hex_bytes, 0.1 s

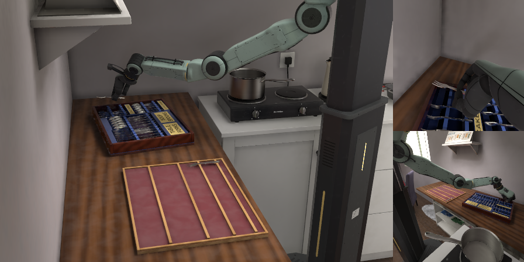R -372 719 2070, -42 91 0, -12 -5 99, 0, tips 22 45 128, 25 67 130, 8 54 77, -14 50 69. Base. Camera 813, 0 39 92, 100 0 0

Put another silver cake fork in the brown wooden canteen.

7D77FC855800800800FFF800800800800800800800800800800800800800800800
